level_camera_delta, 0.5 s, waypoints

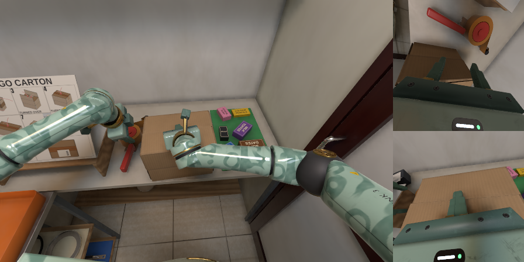R -67 465 427, -22 47 86, 97 -2 26, 0. L -247 483 422, 5 92 38, -21 -36 91, 59. Base. Head 5 49. Camera 673, 0 75 66, 100 0 0

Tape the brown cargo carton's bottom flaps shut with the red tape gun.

R499507500498500500500 L472549496513430464500 B500500500
